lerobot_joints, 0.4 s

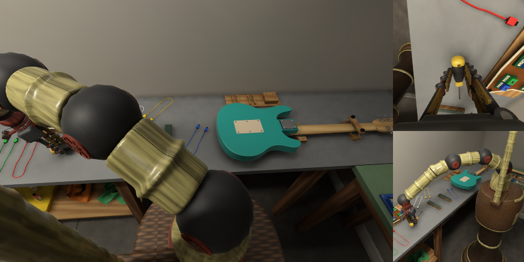R joints -56 62 21 47 -14 59 135, 482 575 48, 8 -26 -96, 94 34 -1, 32. Torso joints 392. Base. Camera -82 58 832, 62 -7 -78, -8 -100 3
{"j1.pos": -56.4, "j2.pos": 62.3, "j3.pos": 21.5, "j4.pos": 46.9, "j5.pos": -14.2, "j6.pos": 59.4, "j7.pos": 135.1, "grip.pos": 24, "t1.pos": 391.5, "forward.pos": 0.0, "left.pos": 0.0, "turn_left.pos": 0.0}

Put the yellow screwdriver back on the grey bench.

{"j1.pos": -56.4, "j2.pos": 64.1, "j3.pos": 21.2, "j4.pos": 45.7, "j5.pos": -14.2, "j6.pos": 59.0, "j7.pos": 135.3, "grip.pos": 0, "t1.pos": 391.6, "forward.pos": -0.1, "left.pos": 0.1, "turn_left.pos": 0.0}
